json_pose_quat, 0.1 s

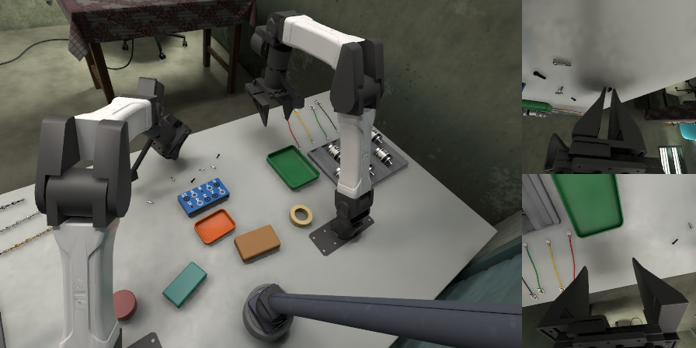R 399 -296 914, -7 2 -100, 6 100 2, 75. L 481 -7 815, 18 -55 -82, 97 25 5, 12. Camera -52 176 1440, 44 -46 -77, -56 -81 16
{"right": {"position": [0.399, -0.296, 0.914], "rotation": [0.033, -0.031, -0.999, -0.011], "gripper": 0.075}, "left": {"position": [0.481, -0.007, 0.815], "rotation": [0.251, 0.591, 0.748, -0.167], "gripper": 0.012}}

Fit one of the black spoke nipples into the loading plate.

{"left": {"gripper": 0.004}}
